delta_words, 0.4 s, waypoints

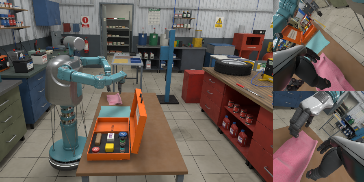R -150 672 1840, -1 100 1, -15 -1 99, 70, tips 15 4 125, 21 89 126, 4 89 125. L -268 672 1884, 12 99 0, -15 2 99, 71, tips 15 -4 125, 21 -90 125, 4 -89 125. Base. Camera 1580, 1 34 94, 100 -3 0

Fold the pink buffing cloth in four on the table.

R right 2 up 8 away 34 tipaway 0 close 1t500500500i500500500m500500500 L right 2 up 8 near 28 tipaway 0 open 1t500500500i501499500m500500500 B500500500
